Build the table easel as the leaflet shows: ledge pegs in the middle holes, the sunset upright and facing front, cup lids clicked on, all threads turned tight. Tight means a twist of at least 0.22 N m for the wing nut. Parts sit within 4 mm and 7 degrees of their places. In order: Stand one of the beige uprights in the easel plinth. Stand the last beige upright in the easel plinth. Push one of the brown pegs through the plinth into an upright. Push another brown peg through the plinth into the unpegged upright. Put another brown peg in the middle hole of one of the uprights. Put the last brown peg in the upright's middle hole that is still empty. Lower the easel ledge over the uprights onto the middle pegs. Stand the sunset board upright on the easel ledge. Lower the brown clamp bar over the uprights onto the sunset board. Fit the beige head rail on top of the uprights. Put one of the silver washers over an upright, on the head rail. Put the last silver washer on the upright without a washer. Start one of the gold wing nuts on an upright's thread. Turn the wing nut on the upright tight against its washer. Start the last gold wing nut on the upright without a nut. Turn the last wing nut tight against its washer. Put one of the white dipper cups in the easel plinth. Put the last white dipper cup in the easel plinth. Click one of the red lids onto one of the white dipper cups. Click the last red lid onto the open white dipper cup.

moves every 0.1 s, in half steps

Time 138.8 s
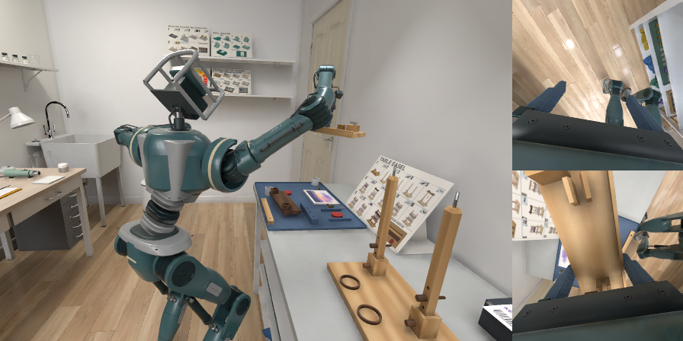C515 R565525507500600500419500441082e542504444 L408592588500600500581500441110e335546574

B489488471
B482481454
B477476443
B476475440
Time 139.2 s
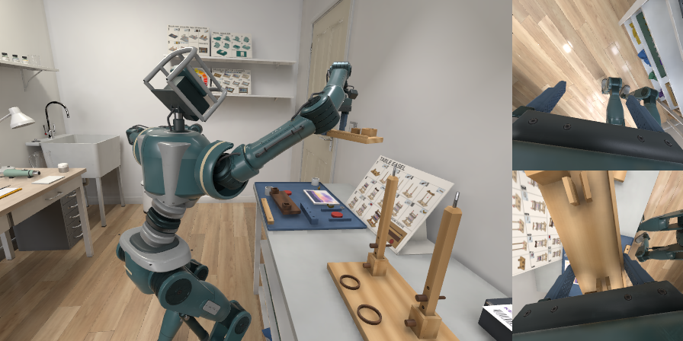C515 R571525475500600500412500453082e540503421 L427592578500600500571500430110e349546574

B478478445
B483483458
B490490476
B496495489
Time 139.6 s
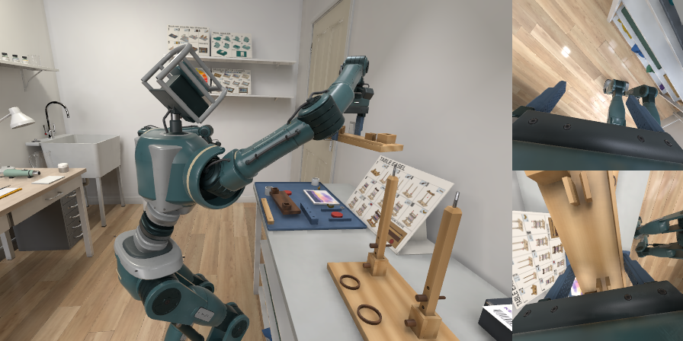C515 R571525449500600500407500463082e533504395 L440592567500600500563500422110e365546573

B496493485
B492486470
B487478455
B484473446
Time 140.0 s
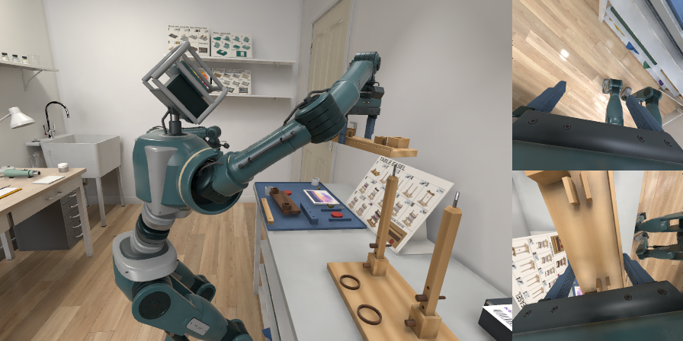C515 R571525433500600499404500471082e529503381 L450592560500600500557499418110e375546571

B484472443
B485474448
B488479459
B493487474
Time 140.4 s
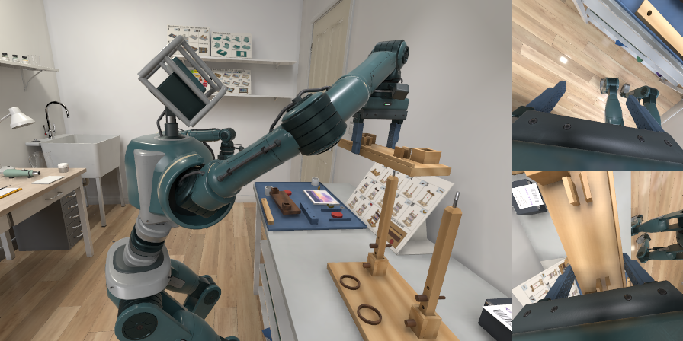C515 R568525395500600500401500487082e519504353 L469592541500600500542500409110e396546565

hold
hold
hold
hold
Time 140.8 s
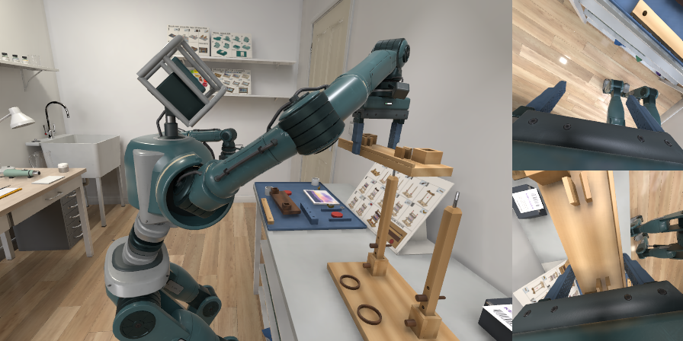C515 R568525395500600499401500487082e517503351 L470592541500600500542500409110e398546564

hold
hold
hold
R498500493500502500500
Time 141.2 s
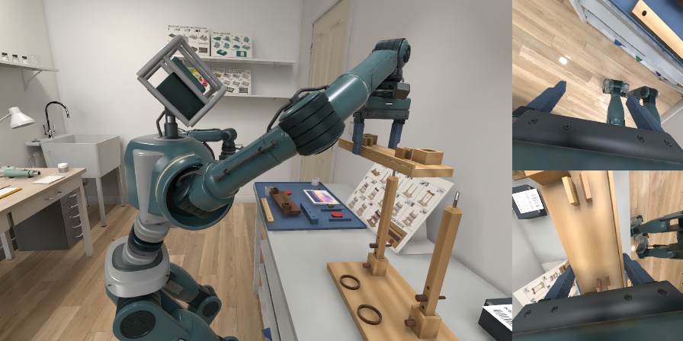C515 R568525394500600499401500488082e517503350 L470592541500600500542500409110e398546564

R496504486500504500500
R494510475500508500500
R492514468497512500500
R491510473497510500500
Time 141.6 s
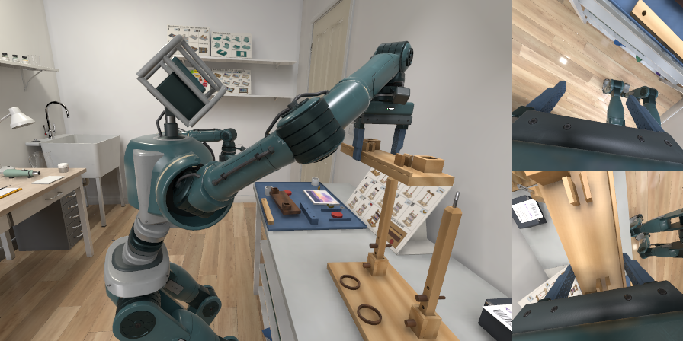C515 R566528389500600499400500494082e516506346 L470592541500600500542500409110e398546564

R494504482500506500500
hold
R500500497
hold
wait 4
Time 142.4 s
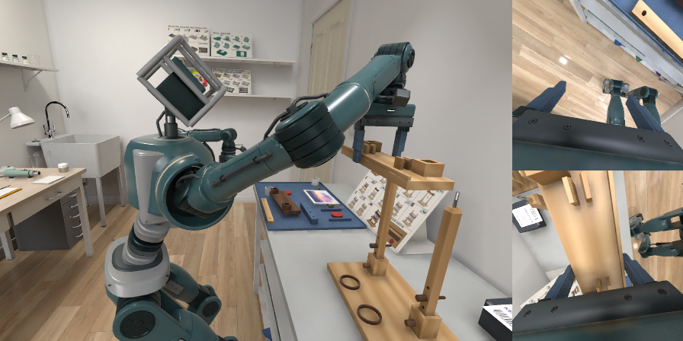C515 R566528387500600500400500496082e515507343 L470592541500600500542500409110e398546564

R504498501
R510500500
R523502503
R535502504
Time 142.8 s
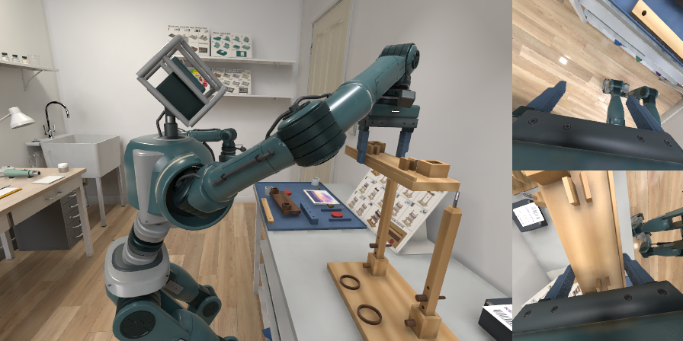C515 R569529387500600500400500496082e516507345 L470592541500600500542500409110e398546564

R546504506
R552506505
R552508505497500500500
R549510506
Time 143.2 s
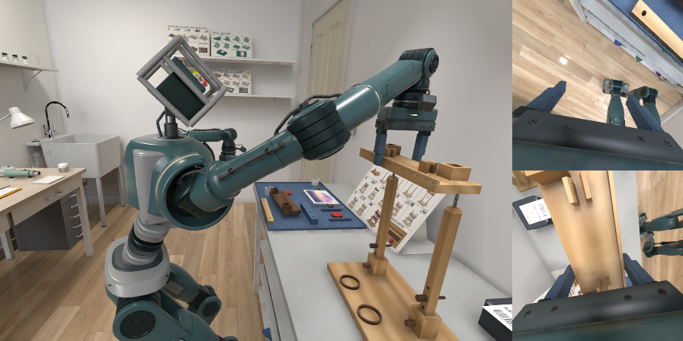C515 R579530388499600499400499496082e521506353 L470592541500600500542500409110e398546564

R536520506
R523532503
R510540500
R503540500
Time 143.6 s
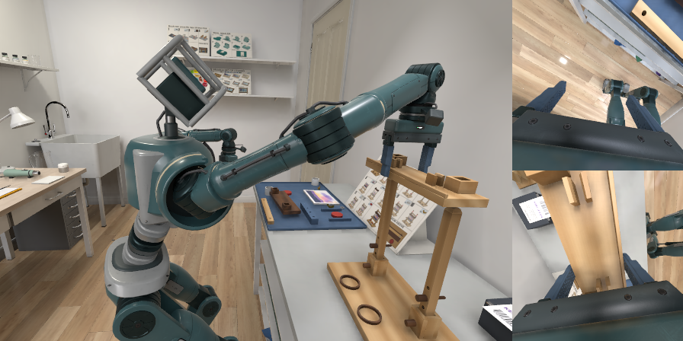C515 R585537389499600499400499496082e524509356 L470592541500600500542500409110e398546564

R500532500
R498522499
R498514499
R500506500
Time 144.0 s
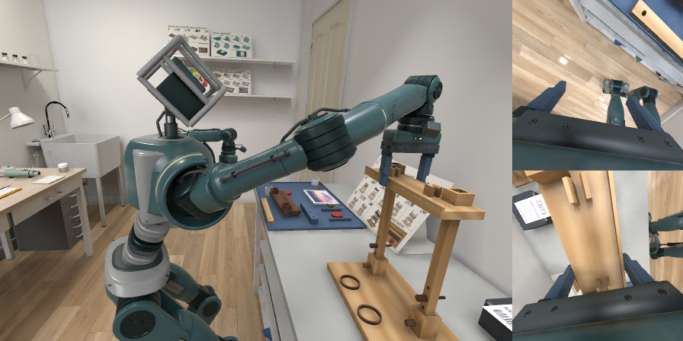C515 R585543389499600499400499496082e524511353 L470592541500600500542500409110e398546564

hold
hold
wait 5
R497502500
R497510500
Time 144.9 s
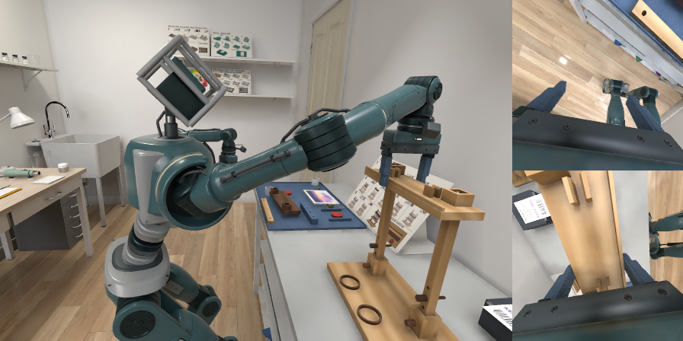C515 R585543389499600499400499496082e524511353 L470592541500600500542500409110e398546564

R500526500e496504489
R500542500
R500552500
R500558500
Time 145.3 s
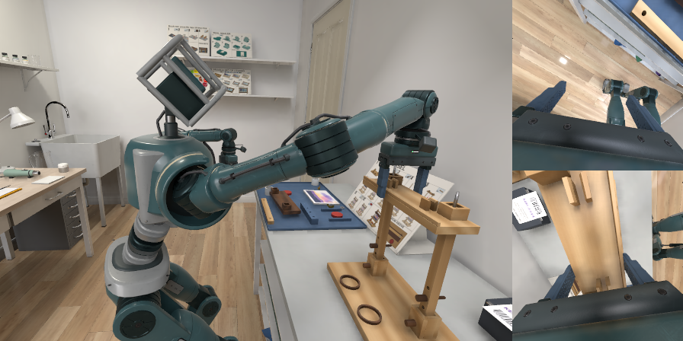C515 R585552389499600499400499496082e524514350 L470592541500600500542500409110e398546564

R500560500
R500560500
R500558500
R498558499
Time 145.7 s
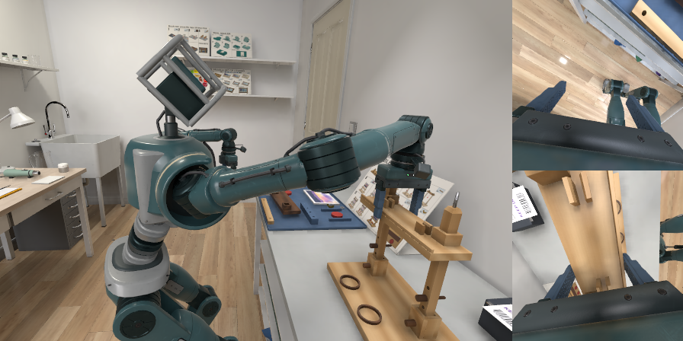C515 R585565389499600499400499496082e525519346 L470592541500600500542500409110e398546564

R498560499
R500560500
R500560500
R500558500e505530491
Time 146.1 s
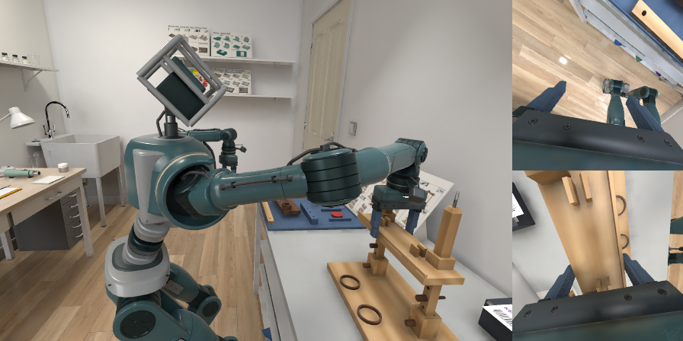C515 R585579389499600499400499495082e526524344 L470592541500600500542500409110e398546564

R500556497e503526492
R500550500
R500538500
R498526499
